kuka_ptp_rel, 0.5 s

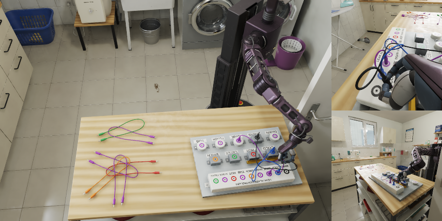R joints 98 45 -125 55 66 -76 164, 601 -508 101, 55 -31 -77, -63 -76 -14, 1, tips 14 29 90, 15 48 92, 5 38 53, -9 36 47, -18 35 43. Torso joints 674. Base. Camera 726 -1378 1427, -46 40 -79, 68 73 -3

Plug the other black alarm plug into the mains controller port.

PTP_REL {A1 -3.13, A2 -2.73, A3 -1.40, A4 -3.99, A5 -4.79, A6 2.82, A7 4.35}
GRIP(0.0)
